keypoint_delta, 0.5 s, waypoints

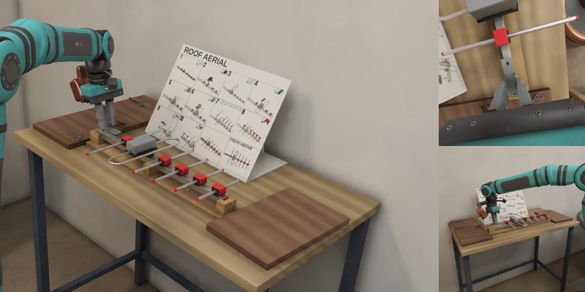R -271 650 1493, 14 99 -6, -68 5 -73, 21. Camera 731, 3 42 91, 100 -8 0

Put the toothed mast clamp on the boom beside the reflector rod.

R503502499492501491507500507
